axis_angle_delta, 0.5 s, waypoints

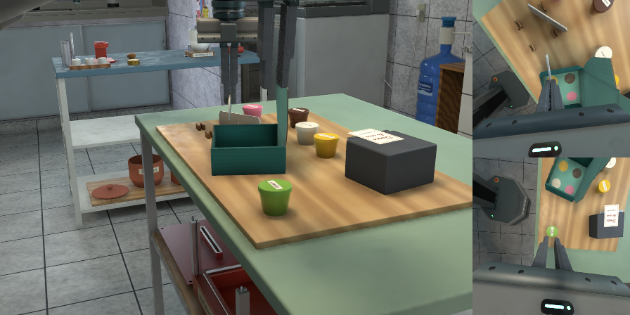R 613 -189 233, -1 17 -99, 100 8 0, 16. L 612 162 132, -1 1 -100, 98 -22 -1, 2. Base. Camera 403 -947 377, 18 93 -32, 98 -20 -2

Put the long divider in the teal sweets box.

right position: 0.4 -2.7 -0.9; rotation: 0.11 0.00 -0.99 13.8
left position: 2.0 -7.9 -2.2; rotation: -0.34 -0.25 0.91 1.5; gripper: 0.0
base: 0.0 -0.1 0.0
